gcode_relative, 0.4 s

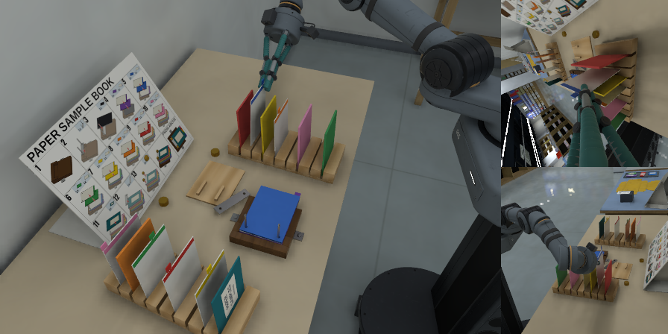R 598 -217 192, 20 77 -60, 34 -63 -70, 6. Base. Camera 514 709 832, 9 -69 -72, -99 -13 0

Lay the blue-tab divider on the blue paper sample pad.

G91 G1 X15.9 Y75.8 Z41.3 A19.7 B-3.6 C-2.0 S0.0
